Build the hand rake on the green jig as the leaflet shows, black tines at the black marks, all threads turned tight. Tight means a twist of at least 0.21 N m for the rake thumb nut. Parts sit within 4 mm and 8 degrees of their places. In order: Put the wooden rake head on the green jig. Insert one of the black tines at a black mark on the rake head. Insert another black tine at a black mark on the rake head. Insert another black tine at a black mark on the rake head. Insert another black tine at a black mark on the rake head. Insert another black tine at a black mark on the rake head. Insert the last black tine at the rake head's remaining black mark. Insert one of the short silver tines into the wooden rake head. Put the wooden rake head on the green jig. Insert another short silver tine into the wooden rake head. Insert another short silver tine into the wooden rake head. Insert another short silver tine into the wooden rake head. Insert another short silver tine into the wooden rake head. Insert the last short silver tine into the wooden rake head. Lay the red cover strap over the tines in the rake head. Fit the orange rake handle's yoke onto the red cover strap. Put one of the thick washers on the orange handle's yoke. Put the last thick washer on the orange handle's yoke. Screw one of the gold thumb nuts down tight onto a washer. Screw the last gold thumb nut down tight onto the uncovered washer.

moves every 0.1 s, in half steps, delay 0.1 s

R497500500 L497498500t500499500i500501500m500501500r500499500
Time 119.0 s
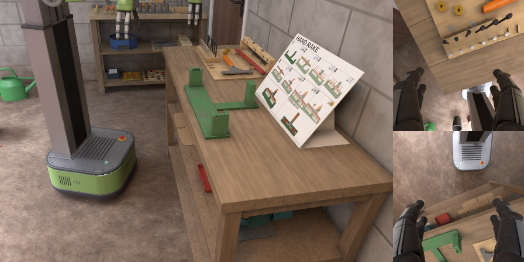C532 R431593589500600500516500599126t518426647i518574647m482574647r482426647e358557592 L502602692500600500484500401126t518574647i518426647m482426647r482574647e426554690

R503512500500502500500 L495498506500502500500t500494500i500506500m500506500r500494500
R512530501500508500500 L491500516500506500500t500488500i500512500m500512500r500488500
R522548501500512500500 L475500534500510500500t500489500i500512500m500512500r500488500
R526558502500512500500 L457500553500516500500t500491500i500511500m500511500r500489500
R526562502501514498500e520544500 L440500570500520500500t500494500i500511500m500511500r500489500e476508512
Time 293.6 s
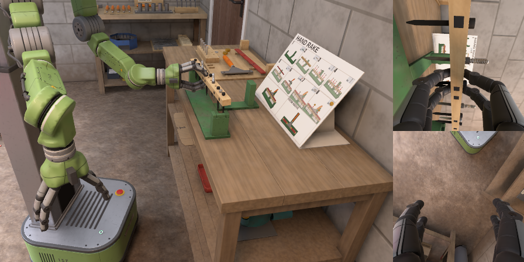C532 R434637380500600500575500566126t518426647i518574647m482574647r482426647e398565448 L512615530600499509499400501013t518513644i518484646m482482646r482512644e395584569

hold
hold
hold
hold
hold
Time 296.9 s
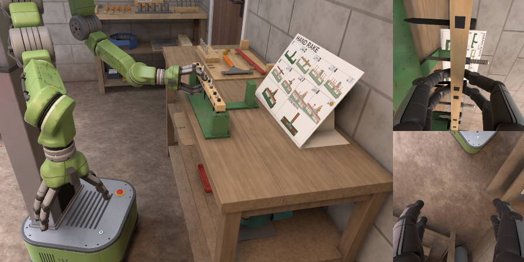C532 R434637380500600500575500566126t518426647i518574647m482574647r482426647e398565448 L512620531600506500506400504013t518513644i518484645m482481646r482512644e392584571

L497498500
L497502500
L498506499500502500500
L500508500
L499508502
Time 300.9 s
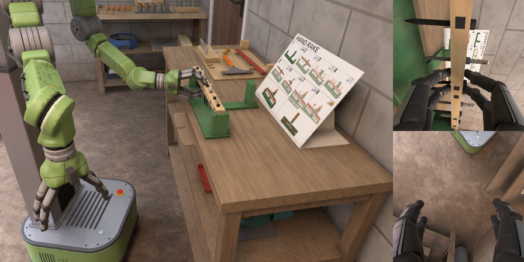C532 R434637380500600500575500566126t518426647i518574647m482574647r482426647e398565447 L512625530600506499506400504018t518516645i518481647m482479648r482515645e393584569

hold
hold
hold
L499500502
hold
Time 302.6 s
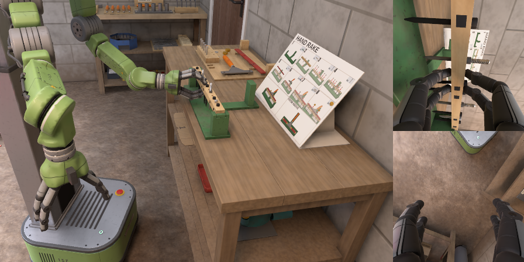C532 R434637380500600500575500566126t518426647i518574647m482574647r482426647e398565447 L512625530600506499506400504019t518516644i518481646m482478647r482516645e394585569

Lt501512502i500490501m500494500r500513501
Lt501510502i500494500r500513501
Lt500504501r500507501
Lr500502501
L497498500
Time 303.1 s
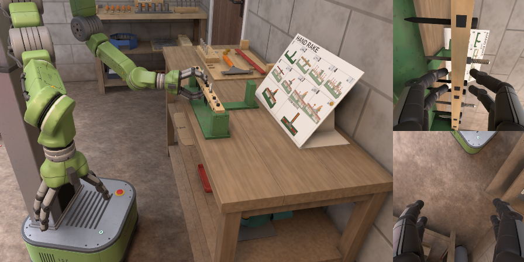C532 R434637380500600500575500566126t518426647i518574647m482574647r482426647e398565447 L512625530600506499506400504040t519528646i518472646m482472647r482529646e394585569

L487498498
L475498494
L460498493
L452494495
L448486497499500504500
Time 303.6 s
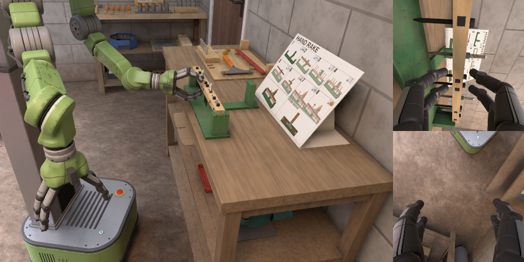C532 R434637380500600500575500566126t518426647i518574647m482574647r482426647e398565447 L506625529600506499506400504040t518528646i518472646m482472647r482528646e392584571

L451478499497500510500
L463468503495498521500
L478460504492498531500
L486454502492500539500
L489454505492500539500
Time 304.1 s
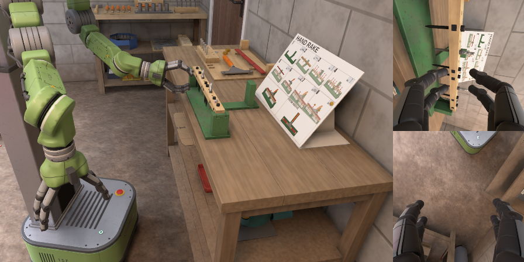C532 R434637380500600500575500566126t518426647i518574647m482574647r482426647e398565447 L497618529597524499524403508040t518528646i518472646m482472647r482528646e384581580

L489454509492500539500
L488458513491500540500t500498500i500502500m500503500r500498500
L487464515491502540500t500496500i500504500m500505500r500495500
Re500498500 L487470518492502539500t500496500i500504500m500505500e496492478
L488476521492500539500t500496500i500504500m500505500r500495500
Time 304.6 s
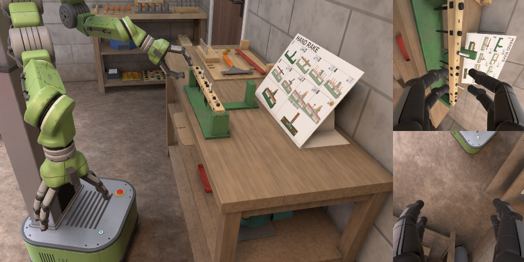C532 R434637380500600500575500566126t518426647i518574647m482574647r482426647e398565447 L493608531583555496555418515035t518525646i518474646m482475647r482526646e380575581

L489480522491500540500t500496500i500504500m500505500r500495500
L490484525491500540500t500496500i500504500r500495500
L491486526491500540500t500500501i500501500r500499500
L490488527491500540500t500492497i500512496m500513495r500488496
L492488529491500540500t500499500i500501500m500501500r500499500
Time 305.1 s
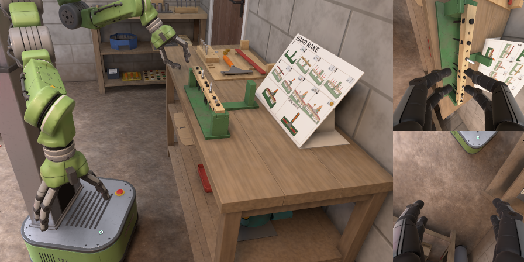C532 R434637380500600500575500566126t518426647i518574647m482574647r482426647e398565447 L490604537559580490580443520026t518521647i518479646m482481647r482520646e383574572

L492490529492500539500t500494498i500508498m500508497r500492498
L493490534493500540500t500503502i500496502m500494502r500504502
L491492553501498540500
L490492572509496539500i500496502
L491496585515496538500
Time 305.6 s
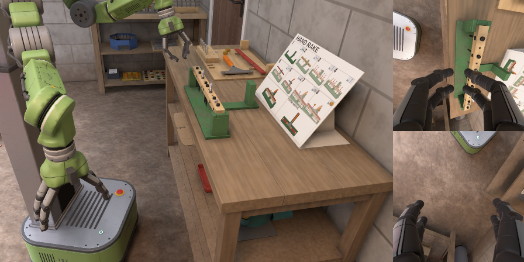C532 R434637380500600500575500566126t518426647i518574647m482574647r482426647e398565447 L488602547529595487594475523021t518519647i518482646m482483646r482517646e396569566

L494500590516494536500
L496502594515492533500r500501500
L496504598512488528500
L494504607507478517500
L494504614504468505500
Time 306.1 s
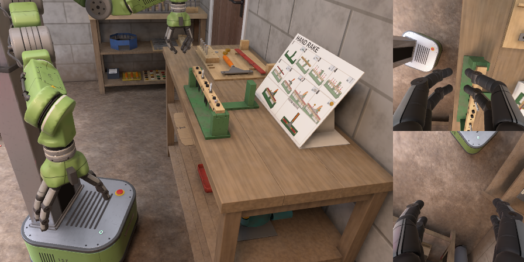C532 R434637380500600500575500566126t518426647i518574647m482574647r482426647e398565447 L486603571501600499596500529023t518519647i518481647m482481646r482519647e411562566

L493502619503464500500
L493502619503464500500
L495504620502462501500
L496504618503462500500
L496502618503462500500
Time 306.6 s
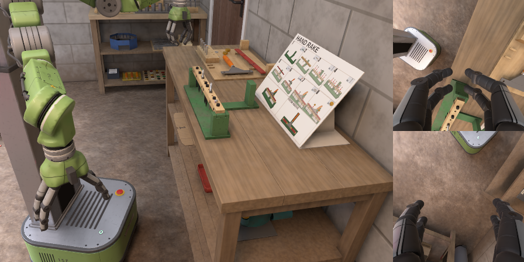C532 R434637380500600500575500566126t518426647i518574647m482574647r482426647e398565447 L485603602499600499582501558023t518519647i518481647m482481646r482519647e416560572

L496502615503464500500
L496502615501464498500
L496502608501466498500
L495502588503472500500
L497502565503480500500
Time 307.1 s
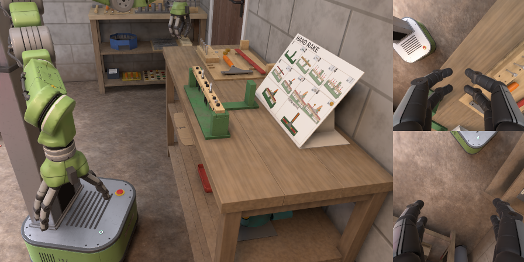C532 R434637380500600500575500566126t518426647i518574647m482574647r482426647e398565447 L484604631499600499560501580023t518519647i518481647m482481646r482519647e424558584

L498500540503488500500
L498498526503492500500
hold
L499500502501498498500
hold
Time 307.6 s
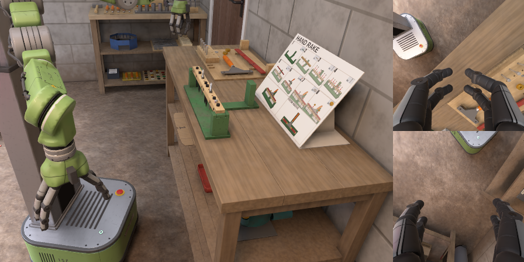C532 R434637380500600500575500566126t518426647i518574647m482574647r482426647e398565447 L484604639499600500553501585023t518519647i518481647m482481646r482519647e427557590

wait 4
L498498499
hold
hold
hold
B503502500
B511509499
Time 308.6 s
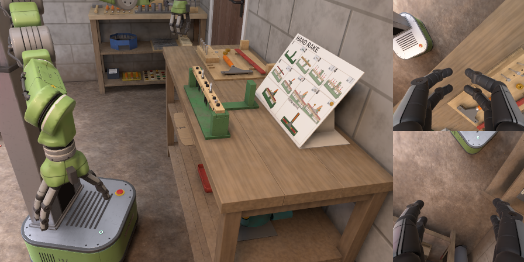C532 R434637380500600500575500566126t518426647i518574647m482574647r482426647e398565447 L484604639500600500553500585023t518519647i518481647m482481646r482519647e427557589

B523518498
B535527498
B543534498
B547538497
B548538497
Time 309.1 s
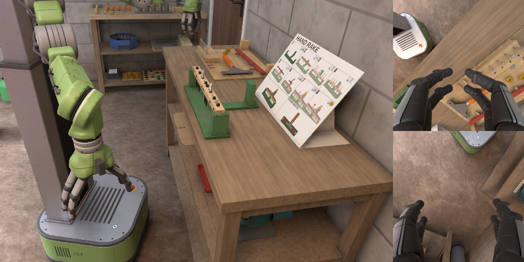C532 R450637390500600500576500565126t518426647i518574647m482574647r482426647e412565456 L501604648500600500553500585023t518519647i518481647m482481646r482519647e442557598

B544534497
B537528498
B526520498
B514511499
hold
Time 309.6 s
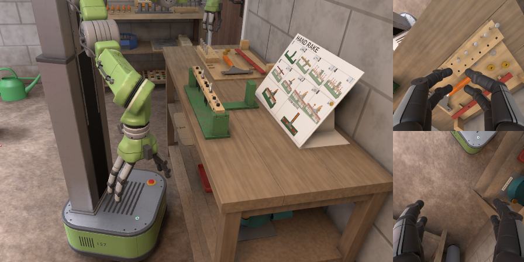C532 R471636402500600500576500565126t518426647i518574647m482574647r482426647e434565469 L524605660499600500554501584023t518519647i518481647m482481646r482519647e465557610

hold
hold
hold
hold
hold
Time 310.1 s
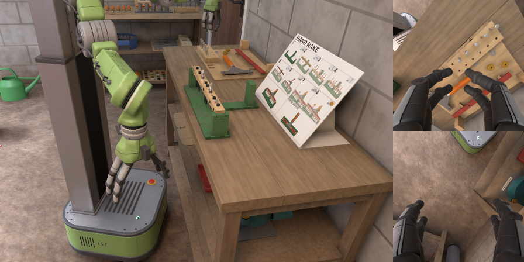C532 R469637402500600500576500565126t518426647i518574647m482574647r482426647e435565470 L523604659500600500554500584023t518519647i518481647m482481646r482519647e466557611

hold
hold
hold
hold
L497514500
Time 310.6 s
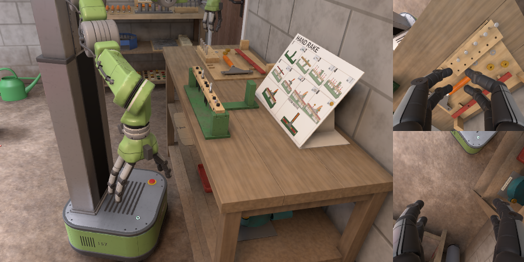C532 R470636402500600500576500565126t518426647i518574647m482574647r482426647e435565470 L524604660500600500554500584023t518519647i518481647m482481646r482519647e466557611

L498532503
L498546503
L496550502
L497552500
L497550500
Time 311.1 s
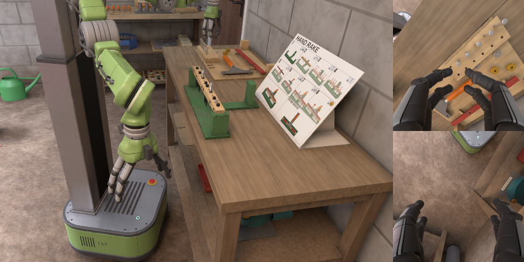C532 R470637402500600500576500565126t518426647i518574647m482574647r482426647e435565470 L523614660499600500554501584023t518519647i518481647m482481646r482519647e465561611

L498542499
L497532498
L498516499
hold
hold
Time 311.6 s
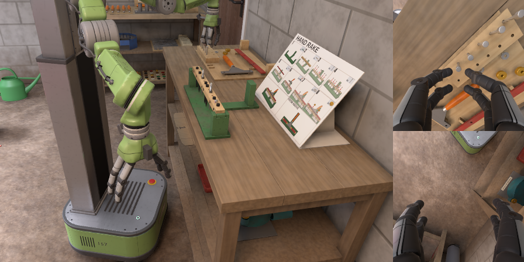C532 R470637402500600500576500565126t518426647i518574647m482574647r482426647e435565470 L523623660500600500554500584023t518519647i518481647m482481646r482519647e465564610

hold
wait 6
L497510500
L497520500
L497526500
L498524499
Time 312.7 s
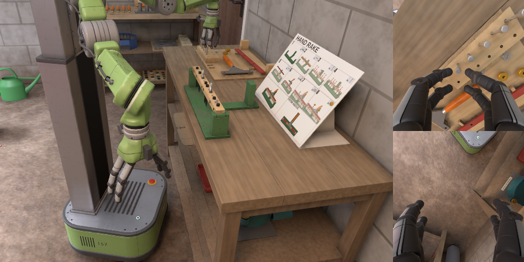C532 R470637402500600500576500565126t518426647i518574647m482574647r482426647e435565470 L523625660500600500554500584023t518519647i518481647m482481646r482519647e465565610

L498520499
L498514499
L497508500
L497504500
L497502500
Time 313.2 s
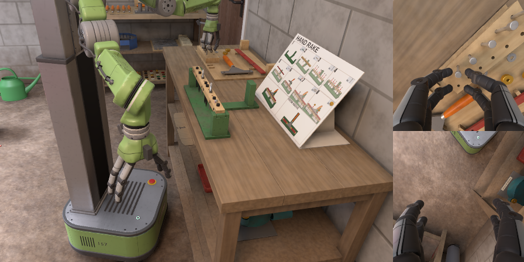C532 R470637402500600500576500565126t518426647i518574647m482574647r482426647e435565470 L523630660500600500554500584023t518519647i518481647m482481646r482519647e465566610

L498500499
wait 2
L497500500t500498500i500502500m500501500r500499500
L497502500501500498500t500496499i500506499m500505499r500495499
Lt500497500i500502500m500502500r500498500
L498500499t500495500i500505500m500504500r500496500
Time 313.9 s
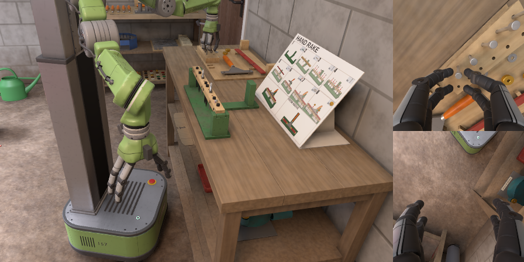C532 R470637402500600500576500565126t518426647i518574647m482574647r482426647e435565470 L523630660500600500554500584017t518517646i518484646m482483646r482517646e464567610

Lt500496500i500504500m500503500r500496500
Lt500495500i500505500m500504500r500496500
Lt500495500i500505500m500504500r500496500
Lt500495500i500505500m500504500r500496500
Lt500495500i500505500m500504500r500496500
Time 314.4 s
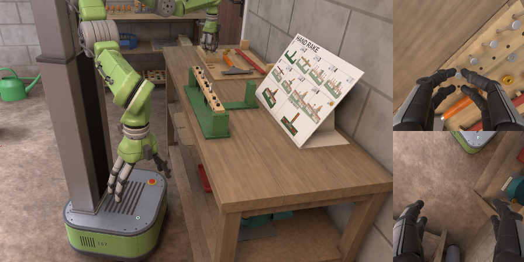C532 R470637402500600500576500565126t518426647i518574647m482574647r482426647e435565470 L523630660500600500554500584005t518510647i518489647m482488646r482512646e464567610

Lt500500499i500500499m500504500r500496500
Lt500501499i500500499m500504500r500496500
Lm500504500r500496500
Lm500504500r500496500
Lt500496499i500506498m500504498r500496498
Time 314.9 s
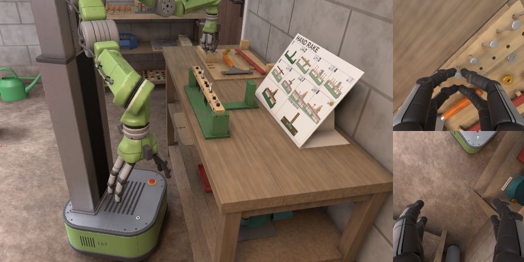C532 R470637402500600500576500565126t518426647i518574647m482574647r482426647e435565470 L523630660500600500554500584006t518510646i518489647m482493647r482507647e464567610

Lt500494498i500509497m500506497r500493497
hold
Lt500495498m500506497r500494497
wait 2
L497478500
L498456499
L498436499
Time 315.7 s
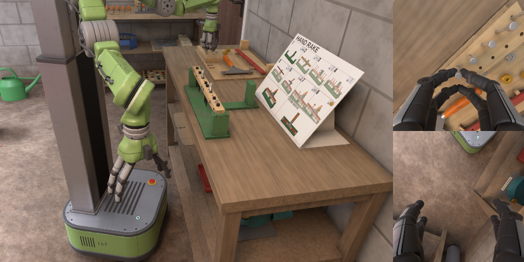C532 R470637402500600500576500565126t518426647i518574647m482574647r482426647e435565470 L523628660500600500554499584003t518509646i518491646m482494646r482506646e464567610

L498432496
L501436486
L503444468
L508444441
L509444420
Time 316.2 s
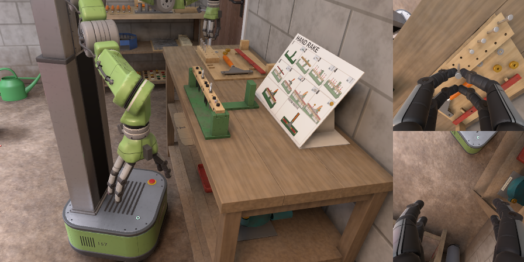C532 R470636402500600500576500565126t518426647i518574647m482574647r482426647e435565470 L524612655501600501554499584003t518509646i518491646m482494646r482506646e464562608

L511452407
L512464405
L510478418
L508490434
L507498443
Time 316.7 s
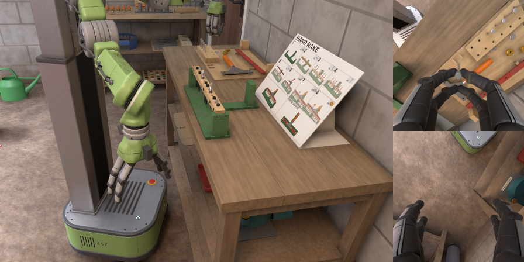C532 R470637402500600500576500565126t518426647i518574647m482574647r482426647e435565470 L527602633501600501554499584003t518509646i518491646m482494646r482506646e460558599

L508500441
L512500425
L514500406
L515500395
L515498390
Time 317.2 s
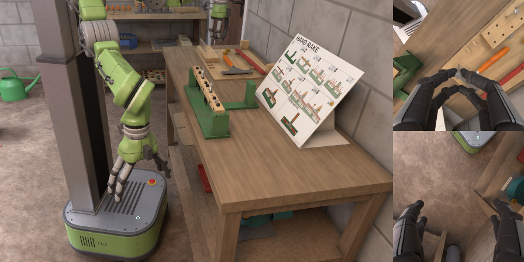C532 R470637402500600500576500565126t518426647i518574647m482574647r482426647e435565470 L530602613500600501554499584003t518509646i518491646m482494646r482506646e457557594

L511500389
L501500390e494498478
L483500391e482502480
L467498395
L450498402
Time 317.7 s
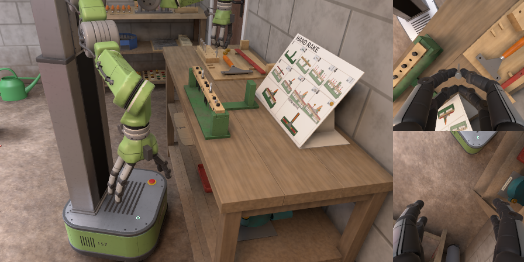C532 R470637402500600500576500565126t518426647i518574647m482574647r482426647e435565470 L530602584500600501554499584003t518509646i518491646m482494646r482506646e455556587

L437500410e454502492
L432500416e455506497
L434500425e460504501
L448500442e470498503
L463504459e482502504
